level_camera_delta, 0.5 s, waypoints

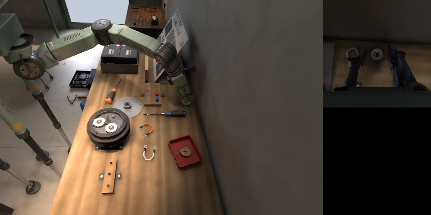R 163 564 629, 51 86 6, 11 0 -99, 54. Camera 636, 5 73 68, 100 -7 0

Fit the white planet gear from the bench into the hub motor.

R501545501500500500500
